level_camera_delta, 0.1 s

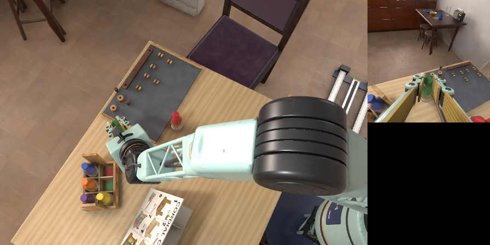R -246 1038 359, -42 68 60, 82 0 57, 23. Base. Camera 1276, 0 94 33, 100 0 0

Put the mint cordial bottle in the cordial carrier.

R490494449500494500477 B500500500
